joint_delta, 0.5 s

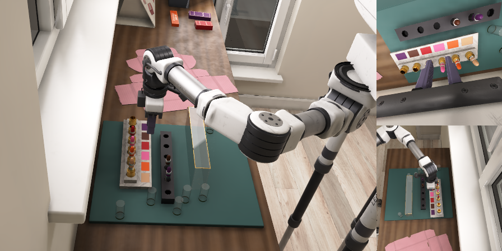R joints -42 100 90 101 81 88 120, 748 -79 948, 2 1 -100, -1 100 1, 26. Torso joints 636. Base. Camera 803 848 1723, -14 -76 -63, -99 7 13

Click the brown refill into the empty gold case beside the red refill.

R382487512633521477493500 B500500500
